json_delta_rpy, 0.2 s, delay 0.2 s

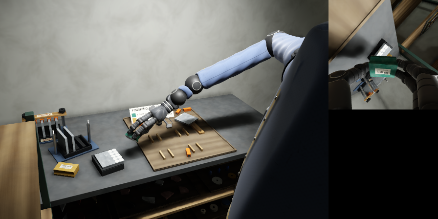R 698 -259 970, 41 74 -53, -30 66 69, 61, tips 0 -43 176, 15 40 177, -15 41 177. Camera 96 611 1654, 42 -78 -46, -87 -49 5

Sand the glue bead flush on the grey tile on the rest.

{"arm": {"position": {"x": 0.1, "y": 0.2, "z": -0.9}, "rotation": {"roll": 7.6, "pitch": 16.4, "yaw": -10.2}, "grip": 0.31}}
